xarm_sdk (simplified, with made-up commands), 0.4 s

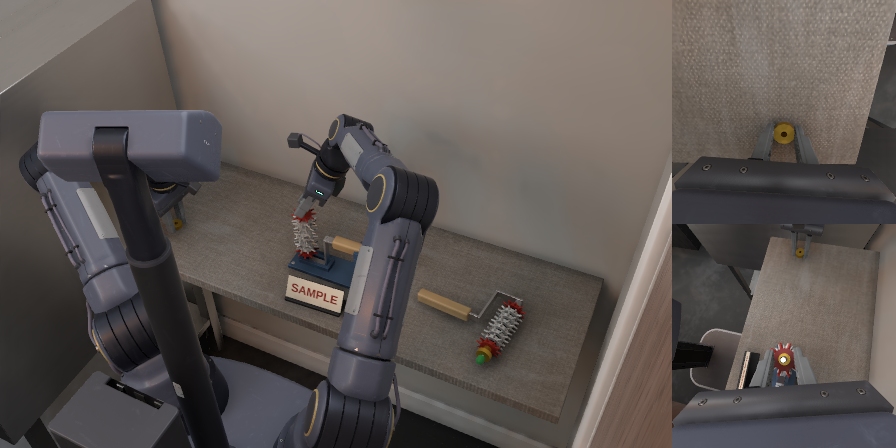R 510 134 174, -15 47 -87, 95 30 0, 27. L 479 480 14, 0 0 -100, -100 8 0, 27. Base. Camera -430 -478 1192, 63 36 -69, 46 -89 -4
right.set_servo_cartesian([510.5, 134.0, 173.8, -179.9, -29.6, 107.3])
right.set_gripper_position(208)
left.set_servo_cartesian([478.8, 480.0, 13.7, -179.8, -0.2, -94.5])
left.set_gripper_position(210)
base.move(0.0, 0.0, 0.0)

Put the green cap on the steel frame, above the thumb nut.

right.set_servo_cartesian([549.7, 101.0, 182.3, -179.8, -29.8, 99.5])
right.set_gripper_position(232)
left.set_servo_cartesian([482.8, 452.6, 66.9, -180.0, 0.1, -92.0])
left.set_gripper_position(0)
base.move(0.0, -0.1, 0.0)
